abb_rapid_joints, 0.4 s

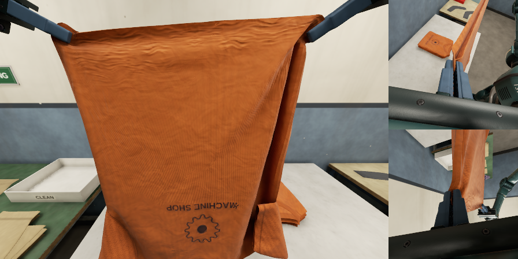R joints 140 52 -85 72 -38 94 -33, 408 -221 1544, 26 74 -62, -96 23 -13, 3. L joints 115 52 -50 73 -48 98 -20, 409 239 1542, 22 -85 -48, -97 -25 0, 3. Torso joints 504. Base. Head 0 22. Camera 123 0 1470, 93 0 -37, 0 -100 0
T_ROB_R: MoveAbsJ [139.7,51.5,-85.2,71.8,-38.3,94.2,-33.3], vmax, fine, tool0;
T_ROB_R: g_MoveTo 2.7;
T_ROB_L: MoveAbsJ [115.5,52.2,-50.1,73.1,-48.0,98.1,-20.5], vmax, fine, tool0;
T_ROB_L: g_MoveTo 3.4;
Set_torso [503.8];
Set_base [0.0,0.0,0.0];
Set_head [0.0,22.0];

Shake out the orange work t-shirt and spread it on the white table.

T_ROB_R: MoveAbsJ [140.1,35.4,-85.2,42.5,-40.9,103.9,-41.9], vmax, fine, tool0;
T_ROB_R: g_MoveTo 0.0;
T_ROB_L: MoveAbsJ [125.2,37.8,-53.3,45.7,-54.9,106.6,-29.2], vmax, fine, tool0;
T_ROB_L: g_MoveTo 4.9;
Set_base [-0.1,-0.1,0.0];
Set_head [0.0,22.1];
